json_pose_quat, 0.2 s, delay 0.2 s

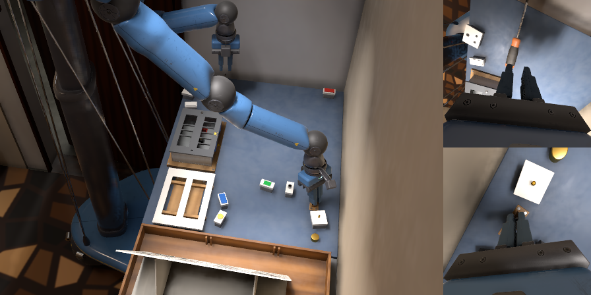R 610 -370 853, 10 -18 -98, -86 -50 0, 8. L 374 137 981, -1 0 -100, 100 -8 -1, 19. Base. Camera 237 -1322 2214, 6 66 -75, 100 -8 0
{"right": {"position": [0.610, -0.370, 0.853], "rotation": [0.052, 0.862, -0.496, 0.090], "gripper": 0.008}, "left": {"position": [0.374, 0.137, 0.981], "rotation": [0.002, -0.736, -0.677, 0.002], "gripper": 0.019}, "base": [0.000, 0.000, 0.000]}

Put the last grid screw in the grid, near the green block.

{"right": {"position": [0.586, -0.356, 0.884], "rotation": [0.051, 0.870, -0.481, 0.091], "gripper": 0.000}}
